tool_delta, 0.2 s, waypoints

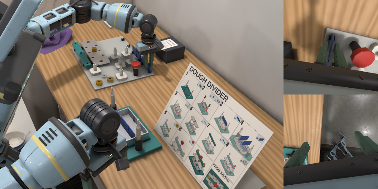R -97 731 593, 0 100 0, -65 0 -76, 110. L 24 918 1426, 0 100 0, -91 0 -41, 16. Base. Camera 1789, -1 61 79, 100 1 0

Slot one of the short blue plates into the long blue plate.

R500500500 L500500507 B500500500
